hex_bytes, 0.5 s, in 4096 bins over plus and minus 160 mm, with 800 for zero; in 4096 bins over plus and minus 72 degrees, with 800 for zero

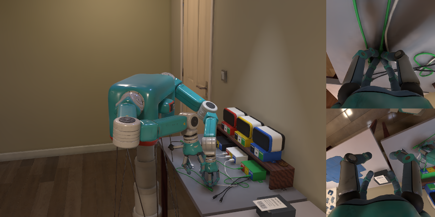R 130 601 1195, 16 99 -2, 82 -12 56, 55, tips 0 -34 123, 34 0 123, 0 34 123, -34 0 123. L 236 803 1421, 6 99 -9, 27 8 96, 8, tips 0 10 120, 14 0 122, 0 -12 122, -8 0 121. Base. Camera 816, 0 27 96, 100 1 0

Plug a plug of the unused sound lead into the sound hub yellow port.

8008008008008008009008008008008008008008008008008008008007FB7FD7AC800800800FFF8007EA7EE7E58007E88008127DE8168007ED800800800
